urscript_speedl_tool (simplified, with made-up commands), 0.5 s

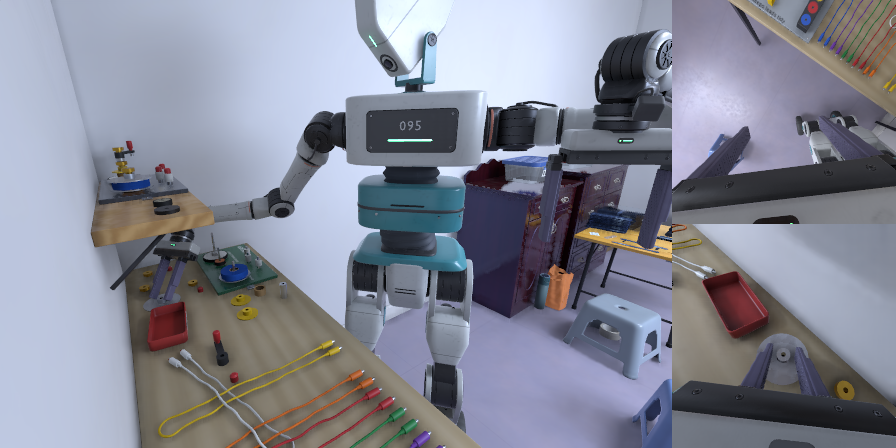R -536 492 847, -17 74 -65, -97 0 26, 41. L 412 197 490, 0 100 0, -96 0 28, 128. Base. Camera 515, -1 32 95, 100 3 0

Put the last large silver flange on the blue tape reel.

right: speedl(in_tool([0.009, -0.003, -0.014, 0.00, 0.00, 0.00]), a=5)
right: rq_move(224)
left: speedl(in_tool([0.000, 0.000, 0.000, 0.00, 0.00, 0.00]), a=5)
left: rq_move(0)
set_base([0.000, 0.000, 0.000])
